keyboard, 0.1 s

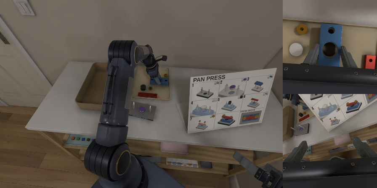R 324 431 94, -12 64 76, 91 38 -18, 110. L 116 646 649, 43 90 -4, -11 0 -99, 50. Base. Head 38 51. Camera 686, 0 78 63, 100 0 0

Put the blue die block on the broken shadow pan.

L> a10 r14 s17 e1 x8
